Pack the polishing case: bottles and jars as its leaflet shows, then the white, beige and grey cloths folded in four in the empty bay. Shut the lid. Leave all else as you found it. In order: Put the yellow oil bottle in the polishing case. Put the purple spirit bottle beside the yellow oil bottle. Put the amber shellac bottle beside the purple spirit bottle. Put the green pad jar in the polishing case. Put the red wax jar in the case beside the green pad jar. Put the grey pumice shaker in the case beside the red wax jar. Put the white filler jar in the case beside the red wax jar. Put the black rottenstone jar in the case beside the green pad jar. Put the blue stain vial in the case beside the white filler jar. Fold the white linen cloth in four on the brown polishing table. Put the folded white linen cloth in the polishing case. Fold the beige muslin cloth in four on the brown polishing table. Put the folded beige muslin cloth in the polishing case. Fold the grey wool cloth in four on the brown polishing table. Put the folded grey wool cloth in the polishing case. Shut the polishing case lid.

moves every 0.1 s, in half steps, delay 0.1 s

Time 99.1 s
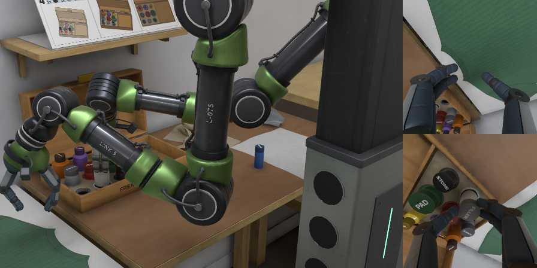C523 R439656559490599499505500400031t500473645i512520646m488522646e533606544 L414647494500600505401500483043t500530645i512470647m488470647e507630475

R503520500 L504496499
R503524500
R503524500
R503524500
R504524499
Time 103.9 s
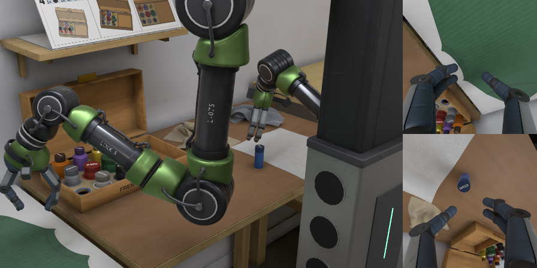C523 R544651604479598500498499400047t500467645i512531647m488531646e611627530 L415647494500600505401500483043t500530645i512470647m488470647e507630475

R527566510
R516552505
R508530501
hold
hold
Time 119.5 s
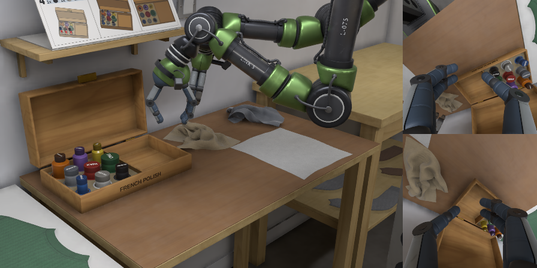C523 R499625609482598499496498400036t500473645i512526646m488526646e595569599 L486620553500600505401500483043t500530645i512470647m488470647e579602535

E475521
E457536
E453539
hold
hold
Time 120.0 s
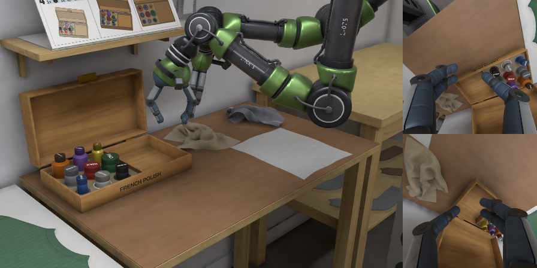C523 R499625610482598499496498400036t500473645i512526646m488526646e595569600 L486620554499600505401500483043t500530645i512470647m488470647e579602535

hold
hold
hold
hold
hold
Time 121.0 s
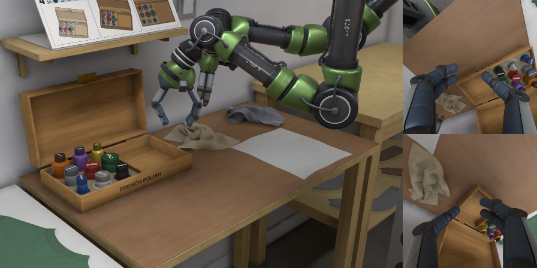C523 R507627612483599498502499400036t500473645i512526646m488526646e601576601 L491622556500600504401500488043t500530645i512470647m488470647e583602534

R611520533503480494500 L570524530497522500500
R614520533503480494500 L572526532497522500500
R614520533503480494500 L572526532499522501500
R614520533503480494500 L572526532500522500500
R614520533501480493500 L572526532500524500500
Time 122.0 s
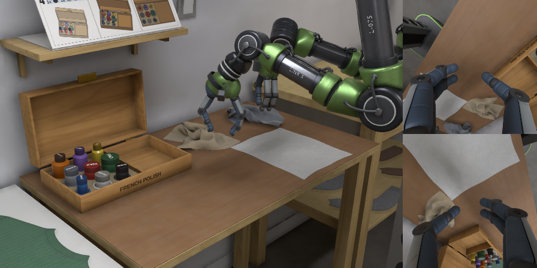C523 R554636626492600497530500405036t500473645i512526646m488526646e645600606 L520633569500600500402500521043t500530645i512470647m488470647e606598519

R611530519501482496500 L592536539500526500500m500501500
R611534513503484497500 L600540542500528500500
R611534510503484497500t500499500 L603542545500530500500
R609536509503484497500 L603542545501530499500t500497499i500503499m500504499
R608538508501484496500 L603544545501530499500t500499501i500501500m500501500
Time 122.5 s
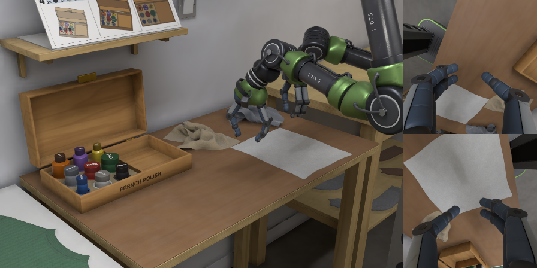C523 R577643629495600498542500409036t500473645i512526646m488526646e669602605 L539641578499600499408500539042t500530645i512471647m488471647e607593503

R606538506501484496500 L602544543501528499500t500497500i500503499m500503499
R606538506501484496500 L603544545501528499500t500500501i500500501m500499500
R606538506503484497500 L603542545501528499500m500499500
R609540506503484497500i500501500m500501500 L603542545500530500500t500499500i500500501m500500501
R606542506503484497500 L599546543500530500500t500499500
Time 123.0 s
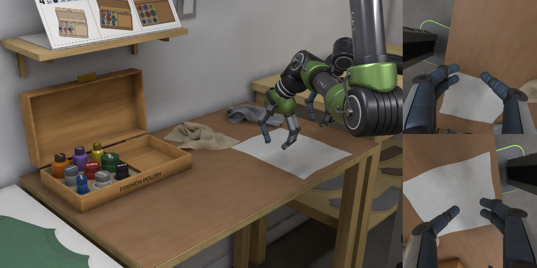C523 R599651631498600499552500415037t500472645i512526646m488526646e692599601 L560650587499600500418500558039t500529646i512472647m488472646e591592492

R599548505501486496500 L593554541501528499500m500501500
R578558504503490497500 L576564533501520499500
R557568504 L557570524
R537570502 L539568514
R524560501500500500500 L524560509
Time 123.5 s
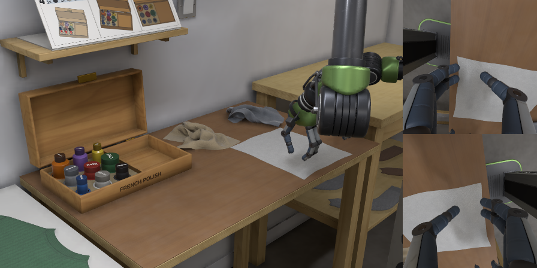C523 R617662632500600500559500419038t500472645i512527646m488527646e708592593 L577663595499600500428499569037t500528645i512473647m488473647e576595498

R511540500 L514540505
hold
hold
R501500499
hold
hold
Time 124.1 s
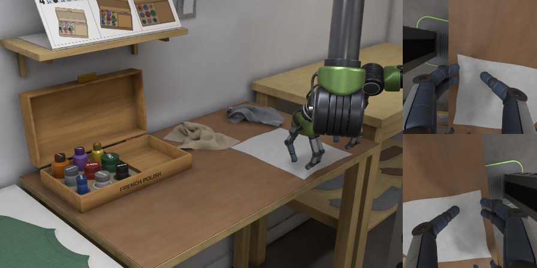C523 R619669632500600500559500419038t500472645i512527646m488527646e709591592 L580669596500600500428500569037t500528645i512473647m488473647e575596501

hold
R500500500 L499500499
R497502500 L497502497
hold
hold
R499500499
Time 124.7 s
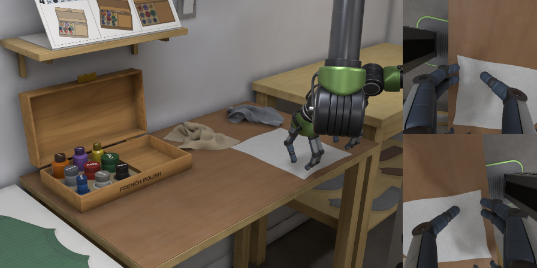C523 R619669632500600500559500419038t500472645i512527646m488527646e708591592 L579669595500600500428500569037t500528645i512473647m488473647e575596501

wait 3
R499518501 L499518501
R497534503 L497534503
R497542503 L496542504499500499500
R497536503 L497536503
R499524501500498500500 L499524501
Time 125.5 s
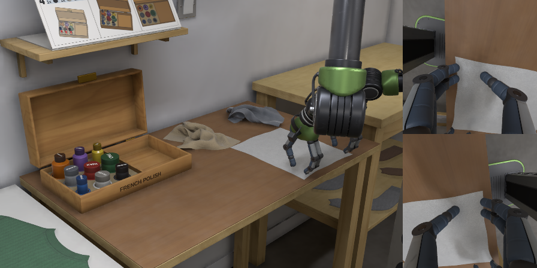C523 R618674632500600500559500419038t500472645i512527646m488527646e707592593 L579674596500600500428500569037t500528645i512473647m488473647e575596502

hold
Lt500501500
Rt500502501i500498501m500498501 Lt500499500i500501500
Rt500507498i500495499m500495499 Lt500494499i500505499m500504499
Rt500516495i500488497m500488497 L500506500t500489497i500509498m500508498
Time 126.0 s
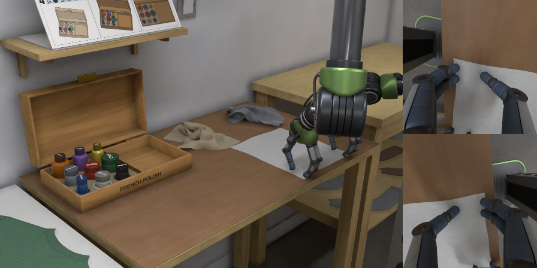C523 R618676632500600500559500420037t500472645i512527646m488527646e706593593 L579676596500600500428500569037t500528645i512473647m488474646e576596503

Rt500520493i500485496m500484496 Lt500485495i500512497m500512497
Rt500511497i500490498m500490498 Lt500490497m500509498
Rt500488505i500508503m500509503 Lt500497500i500504500m500504500
Rm500512504 Lt500502502i500500501m500500501
Rt500489504i500509503m500510503 Lt500503502i500498501
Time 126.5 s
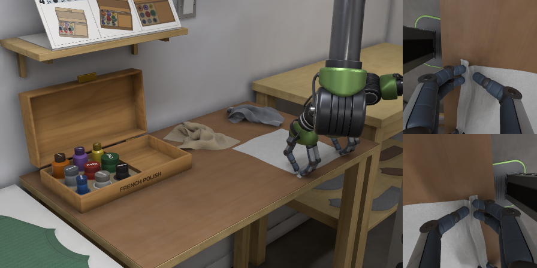C523 R618677633500600500559500420010t500487642i512514644m488514644e706593593 L579677596500600499428501569012t500514641i512485644m488485644e576597503

Rt500494502i500505502m500506502 Lt500505502i500496502m500496502
Rt500496501i500504501 Lt500507502i500494502m500494502
Rt500496501i500504501 Lt500508503i500493502m500493502
Rt500496501m500504501 Lt500507502i500493502m500493502
Rt500496501i500503501 Lt500507502i500494502m500494502
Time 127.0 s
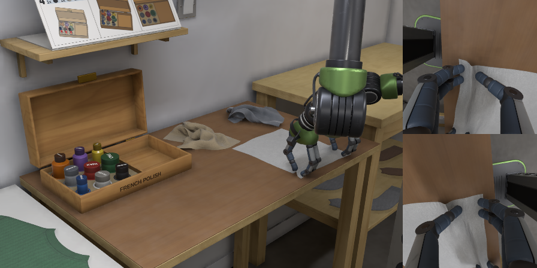C523 R618676633500600500559500420028t500477645i512522646m488522646e706593593 L579676596500600500428500569021t500519644i512481645m488481645e576597503

Rt500501500i500499500m500499500 Lt500501501i500500501m500500501
Rt500508498i500494499m500493499 Lt500495499i500504499m500504499
Rt500515495i500489497m500488497 Lt500490497i500507498m500507498
Rt500516494i500488496m500488496 Lt500490497i500508498m500508498
Rt500514494i500488496m500488496 Lt500487495i500510497m500510497
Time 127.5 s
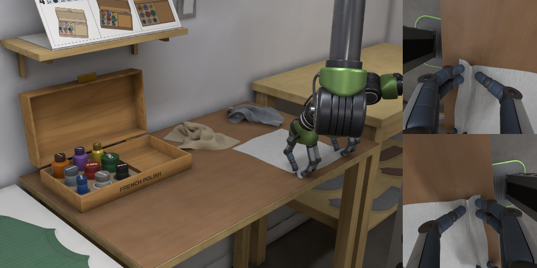C523 R618676632500600500559500420011t500487642i512515644m488515645e706593593 L579676596500600500428500569015t500516643i512483645m488484645e576597503

Rt500506499i500494499m500494499 Lt500491497
Rt500499502i500499501m500499501 Lt500497500i500504500m500504500
Rt500496503i500502502m500501502 Lt500503502i500500501m500499501
Rt500496503m500502502 Lt500504503i500498502m500498502
Rt500494503i500504502m500504502 Lt500504503
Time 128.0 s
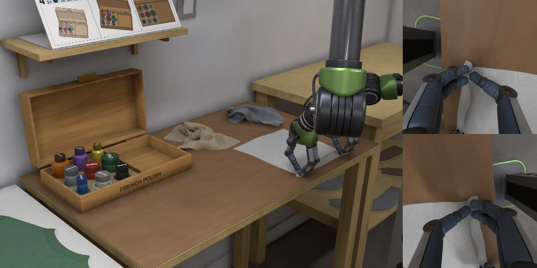C523 R618677633500600500559500420000t500492642i512510644m488509644e706593593 L579677596500600499428501569001t500509642i512490644m488491644e576597503

Rt500493504i500505503m500506503 Lt500500501i500500501m500500501
Rt500493503m500506503 Lt500498500i500502500m500502500
Rt500498501i500502501m500501501 Lt500492497i500506498m500506498
Rt500507497i500495498m500495498 Lt500491496i500508497m500507497
Rt500513494i500491496m500490496 Lt500493497i500506498m500506498
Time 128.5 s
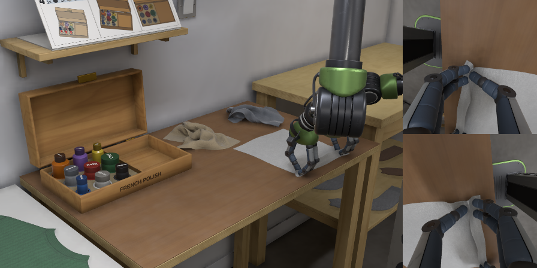C523 R618676633500600500559500420008t500487644i512513646m488512646e706593593 L579676596500600500428500569000t500507642i512492644m488492644e576597503

Ri500491497 Lt500496498i500504499m500504499
Rt500506498 Lt500498500i500502500m500502500
Rt500506498m500494498 Lt500497499m500503499
Rt500511495i500491497m500490497 Lt500491496i500507497m500508497
Rt500514493i500488495m500487495 Lt500487494i500510496m500511496
Rt500519488i500484492m500483492 Lt500480488i500516492m500517492
Rt500520488i500484492m500482491 Lt500480488i500517492m500517492
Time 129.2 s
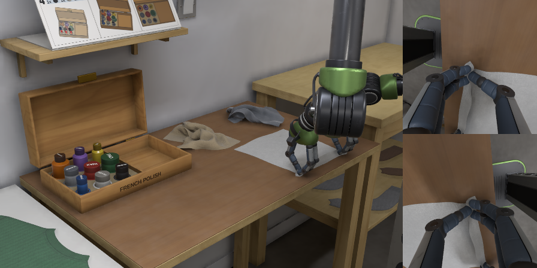C523 R618677633500600500559500420000t500495642i512506644m488506644e706593593 L579676596500600499428501569000t500505642i512494644m488494644e576597503

Ri500484492 Lt500480487m500517491
Rt500520488 Li500516492
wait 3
R497486503 L497488503
R496472504 L496472504
R492456509 L493456507
R490446510500502500500i500484492 L490446510
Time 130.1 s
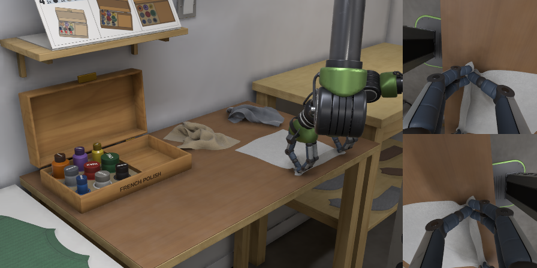C523 R618674633500600500559500420000t500496641i512506644m488506644e706593592 L578674597500600500428501569000t500505642i512495644m488494644e576597503

R486442515 L485444516
R481444520 L481444520500498500500
R475448526 L475448526
R471450531 L473450529
R470452532500502500500 L470454532
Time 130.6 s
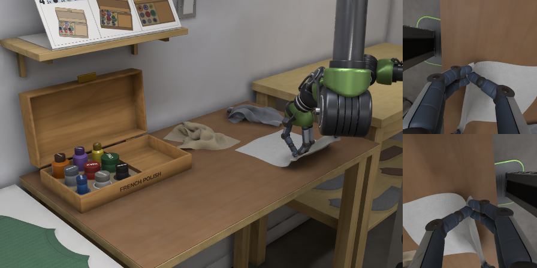C523 R614663637500600500559500419000t500496642i512506644m488506644e704593591 L575663600500600500427501569000t500505642i512495644m488494644e579597503

R471456534 L469456534
R467460535 L467460535
R466466539501502499500 L464464538
R462470541 L462470541501498501500
R459476544500504500500 L459476544
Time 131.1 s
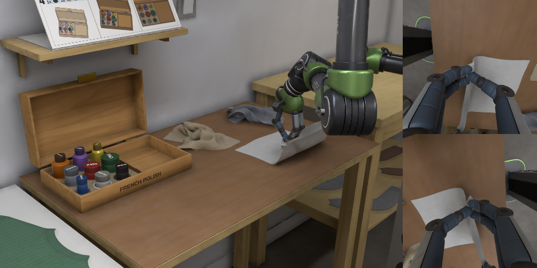C523 R607654645500600500558500418000t500496642i512506644m488506644e696597591 L568654608500600500427501569000t500505642i512495644m488494644e582599509

R459484544 L459484544
R458492545 L458492545500498500500
R458498545500502500500 L458498545
R458504545 L458504545
R459512544500504500500 L459512544
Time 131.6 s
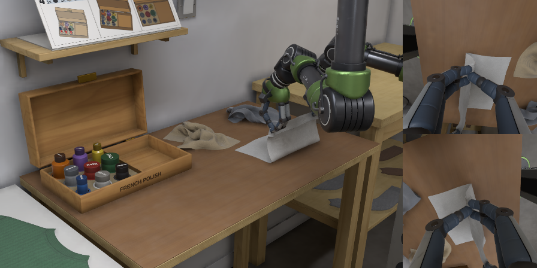C523 R598652654500600499556500417000t500496642i512506644m488506644e684600596 L559652618500600500426500568000t500505642i512495644m488494644e584601519

R460520542 L460520542
R462524541 L463526539500498500500
R463528539501502501500 L464528538
R466532537 L466532537
R469538534503502500500 L467536535
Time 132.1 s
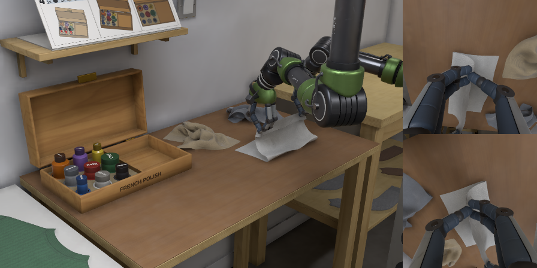C523 R590657663500600499555499416000t500496642i512506644m488506644e673602602 L550657627501600499426501567000t500505642i512495644m488494644e583602530

R471542531 L471542531
R475546526500502500500 L475546526
R481544520 L479544519501498501500
R485538516 L485538516
R492524509 L490524510
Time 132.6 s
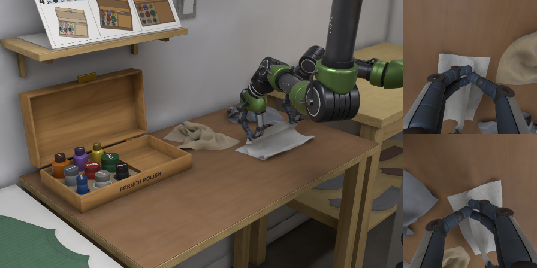C523 R584666669500600499554499416000t500496642i512506644m488506644e665602607 L545666633500600500425501567000t500505642i512495644m488494644e581602538

hold
R500502500
hold
hold
hold
R505488491 L507490490
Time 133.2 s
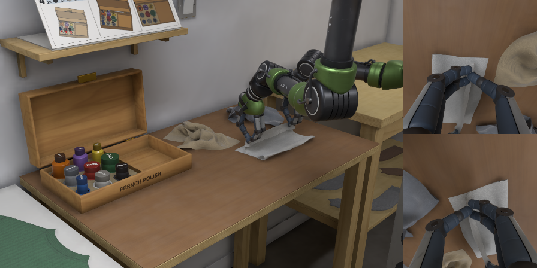C523 R583668670500600499554499416000t500496642i512506644m488506644e664602608 L544668634500600500425500566000t500505642i512495644m488494644e580602540

R514476483 L514478483
R520466475 L522468474
R526460472 L526462469
R526458472 L527460468
R526458472 L527460471
